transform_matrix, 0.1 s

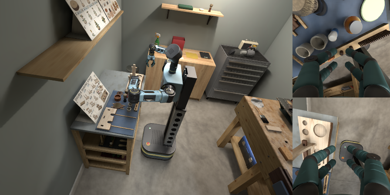R 261 -420 218, 0 0 -100, -98 -17 0, 25, tips 19 -20 131, 19 21 131, -19 20 131, -19 -21 131. L 344 35 88, -11 7 -99, -52 -85 0, 18, tips 19 17 131, 19 -17 131, -19 -17 131, -19 17 131. Base. Camera 229 1178 1155, 1 -74 -67, -99 -11 11
right matrix: 0.174 -0.985 -0.001 0.261 -0.985 -0.174 -0.004 -0.420 0.004 0.001 -1.000 0.218; gripper: 0.025; thumb: 0.019 -0.020 0.131; index: 0.019 0.021 0.131; middle: -0.019 0.020 0.131; ring: -0.019 -0.021 0.131
left matrix: 0.845 -0.523 -0.113 0.344 -0.518 -0.852 0.070 0.035 -0.133 0.000 -0.991 0.088; gripper: 0.018; thumb: 0.019 0.017 0.131; index: 0.019 -0.017 0.131; middle: -0.019 -0.017 0.131; ring: -0.019 0.017 0.131
base: 0.000 0.000 0.000

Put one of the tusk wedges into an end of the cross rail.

right gripper: 0.024; index: 0.019 0.021 0.132; middle: -0.019 0.021 0.131
left matrix: 0.845 -0.523 -0.113 0.344 -0.518 -0.852 0.070 0.034 -0.133 -0.001 -0.991 0.070
